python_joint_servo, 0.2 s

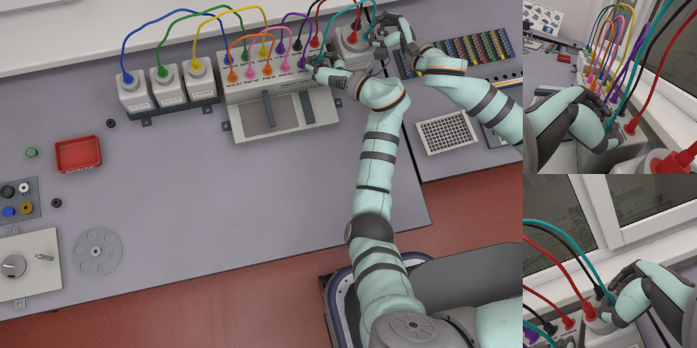R joints 55 7 -33 64 8 -42 124, 693 56 889, 44 78 -44, 86 -51 -4, 5, tips 15 27 90, 15 52 92, 5 37 62. L joints 45 -4 -10 63 -35 -80 171, 684 163 841, 90 -2 -44, -1 -100 4, 5, tips 14 -26 91, 15 -52 91, 5 -36 63. Torso joints 225. Base. Camera 191 412 1801, 25 -6 -97, -22 -98 0
right.servo_j([0.968, 0.121, -0.569, 1.111, 0.133, -0.729, 2.156])
right.gripper.move(0.005)
right.move_thumb(0.015, 0.027, 0.090)
right.move_index(0.015, 0.052, 0.092)
right.move_middle(0.005, 0.037, 0.062)
left.servo_j([0.781, -0.066, -0.183, 1.099, -0.610, -1.401, 2.990])
left.gripper.move(0.005)
left.move_thumb(0.014, -0.026, 0.091)
left.move_index(0.015, -0.052, 0.091)
left.move_middle(0.005, -0.036, 0.063)
torso.move(0.225)
base.move(0.000, 0.000, 0.000)

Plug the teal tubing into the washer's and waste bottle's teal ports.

right.servo_j([0.927, 0.175, -0.582, 1.228, 0.183, -0.791, 2.166])
right.move_index(0.015, 0.052, 0.091)
left.servo_j([0.718, -0.039, -0.247, 1.228, -0.536, -1.484, 2.980])
left.move_thumb(0.014, -0.027, 0.091)
left.move_middle(0.005, -0.037, 0.062)
torso.move(0.226)
